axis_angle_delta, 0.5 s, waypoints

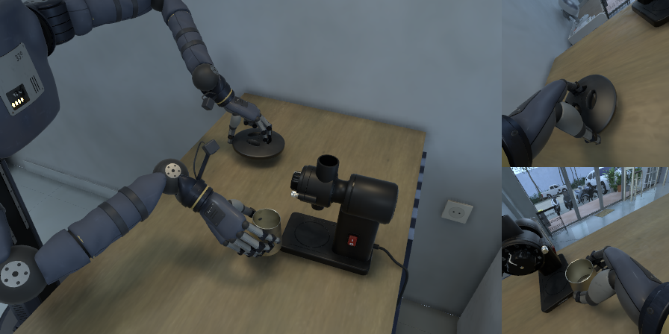R 667 -102 91, 68 41 -61, 52 -85 1, 61, tips 14 11 125, 21 89 127, 4 85 126, -12 84 121, -28 86 109. L 570 278 48, 8 1 -100, -99 -9 -8, 88, tips 13 8 124, 23 -94 126, 5 -96 126, -10 -42 56, -22 -42 51. Base. Camera 730 -697 717, -12 78 -61, 99 17 1

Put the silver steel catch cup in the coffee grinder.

right position: 1.9 1.0 -0.2; rotation: -0.37 0.00 -0.93 0.3; gripper: 4.7; thumb: -0.1 1.4 -0.1; middle: 0.1 -1.3 -0.2; ring: 0.0 0.0 0.0; little: 0.0 0.1 0.0
left position: 0.0 -0.1 0.0; gripper: 7.3; thumb: 0.1 -2.1 0.3; index: 0.1 1.3 0.1; middle: -0.1 0.8 0.0; ring: 0.0 0.1 0.1; little: 0.1 0.0 0.0
base: 0.0 0.0 0.0
